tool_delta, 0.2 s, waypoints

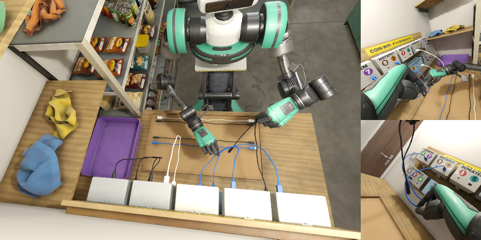R 46 860 220, 34 75 -57, 38 -66 -64, 0, tips 16 40 125, 16 52 126, 7 44 72, -10 40 64, -21 40 57. L 195 685 304, -51 86 9, 70 35 62, 0, tips 6 -49 121, 18 -42 122, 6 -45 63, -10 -43 56, -22 -42 51. Base. Camera 1034, -13 90 41, 99 14 0

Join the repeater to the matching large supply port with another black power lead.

R490488510500500500500t500515494i503486495m500500497r500500497l501500498 L500500500500500500501t510495499i500501499m500501500r500500500l501501501 B500500500
